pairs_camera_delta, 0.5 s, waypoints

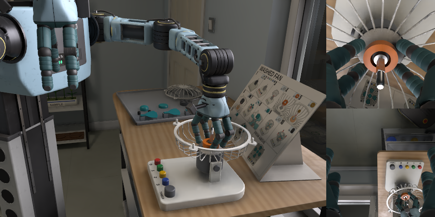R -175 -64 493, -1 94 35, -25 -34 91, 112, tips 19 -66 131, 19 66 131, -19 66 131, -19 -66 131. L 132 90 780, -1 94 34, -60 -28 75, 37, tips 19 27 131, 19 -26 131, -19 -27 131, -19 27 131. Base. Camera 483, 1 -94 -34

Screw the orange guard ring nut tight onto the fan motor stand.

R: position x=+0 y=+0 z=+0 rotation rx=-0.1 ry=+0.0 rz=+0.0 index index_x=+0 index_y=+0 index_z=+0 | L: position x=+0 y=-1 z=+0 rotation rx=+0.9 ry=-57.2 rz=-20.9 grip=+3 thumb thumb_x=+0 thumb_y=+1 thumb_z=+0 index index_x=+0 index_y=-1 index_z=+0 middle middle_x=+0 middle_y=+0 middle_z=+0 ring ring_x=+0 ring_y=+0 ring_z=+0 | base forward=+0 left=+0 turn_left=+0.0
